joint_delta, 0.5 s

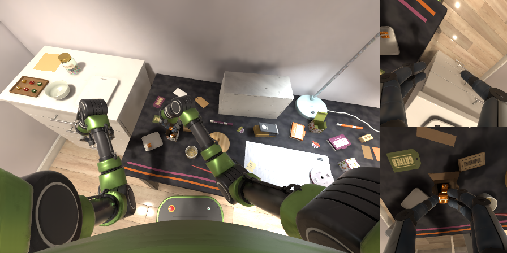R joints -32 15 88 28 -74 136, 505 99 94, 0 0 -100, -26 -97 0, 16, tips 0 -17 145, 12 15 146, -12 16 146. L joints 20 3 110 -42 -106 -106, 426 420 130, 1 0 -100, -31 95 -1, 65, tips 0 42 142, 12 -41 142, -12 -41 143. Torso joints 637. Base. Head 0 62. Camera 98 1 874, 47 0 -88, 0 -100 0

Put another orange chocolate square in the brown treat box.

R506496495499508496485t500505499i500496499m500496499 L500500500500500500501t500499500i500501501m500501500 B500500500
